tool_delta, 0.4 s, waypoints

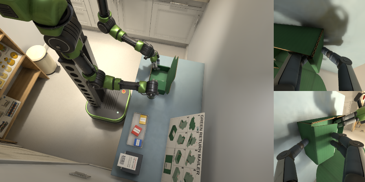R 135 1128 541, 21 69 69, 13 -72 68, 60, tips 0 -39 145, 12 39 147, -12 37 146. L 182 1174 735, 36 86 -36, 36 23 91, 4, tips 0 12 144, 12 -9 144, -12 -8 144. Base. Camera 2105, 1 91 41, 100 -1 0

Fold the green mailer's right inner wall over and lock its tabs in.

R499499508523501501486t500507500i500492499m500494500 L502500501500500500496t500482491i500512495m500521488
